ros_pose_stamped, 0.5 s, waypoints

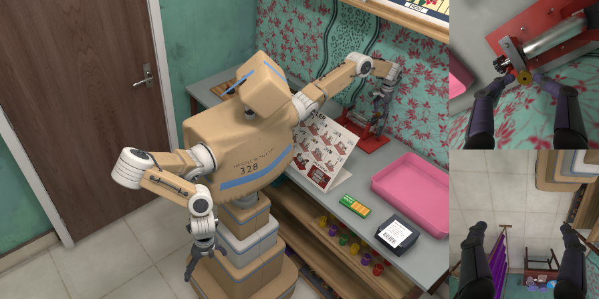R 274 -383 229, 0 0 -100, 0 100 0, 126, tips 0 -74 146, 0 74 147. L 87 796 162, 1 -1 -100, -89 45 -1, 31, tips 0 24 146, 0 -24 147. Base. Camera 813 -694 1345, -58 43 -69, 60 80 -2
right_pose: {position: {x: 0.2737, y: -0.3827, z: 0.2288}, orientation: {x: 0.000, y: -1.000, z: 0.000, w: 0.001}}
right_gripper: {position: 0.1261}
right_thumb: {thumb_x: 0.0000, thumb_y: -0.0744, thumb_z: 0.1461}
right_index: {index_x: 0.0000, index_y: 0.0736, index_z: 0.1467}
left_pose: {position: {x: 0.0871, y: 0.7958, z: 0.1624}, orientation: {x: -0.524, y: 0.851, z: -0.004, w: 0.002}}
left_gripper: {position: 0.0312}
left_thumb: {thumb_x: 0.0000, thumb_y: 0.0240, thumb_z: 0.1458}
left_index: {index_x: 0.0000, index_y: -0.0237, index_z: 0.1467}
base: {forward: 0.0000, left: 0.0000, turn_left: 0.000}

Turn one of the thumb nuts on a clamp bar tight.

right_pose: {position: {x: 0.2737, y: -0.3828, z: 0.2288}, orientation: {x: 0.000, y: -1.000, z: 0.000, w: 0.001}}
left_pose: {position: {x: 0.0868, y: 0.7960, z: 0.1630}, orientation: {x: -0.549, y: 0.836, z: -0.004, w: 0.001}}
left_gripper: {position: 0.0229}
left_thumb: {thumb_x: 0.0000, thumb_y: 0.0200, thumb_z: 0.1458}
left_index: {index_x: 0.0000, index_y: -0.0188, index_z: 0.1467}
base: {forward: 0.0001, left: 0.0000, turn_left: 0.000}
